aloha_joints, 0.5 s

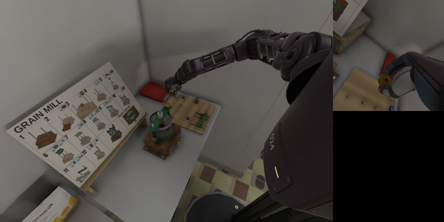R joints 11 72 -37 97 32 -44 60, 445 -429 174, 0 -3 -100, 94 -35 1, 23, tips 13 21 105, 20 57 105, 5 57 105, -8 34 49, -18 34 44. Torso joints 851. Base. Camera 262 182 742, 22 -63 -74, -96 -29 -4
[0.199, 1.257, -0.648, 1.693, 0.561, -0.773, 1.040, 0.28, 0.013, 0.021, 0.105, 0.020, 0.057, 0.105, 0.005, 0.057, 0.105, -0.008, 0.034, 0.049, -0.018, 0.034, 0.044, 0.851, 0.000, 0.000, 0.000]

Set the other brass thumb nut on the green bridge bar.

[0.454, 1.294, -0.693, 2.032, 0.812, -1.010, 0.789, 0.10, 0.013, 0.034, 0.101, 0.019, 0.052, 0.104, 0.005, 0.051, 0.103, -0.008, 0.035, 0.047, -0.018, 0.035, 0.042, 0.851, 0.000, 0.000, 0.000]
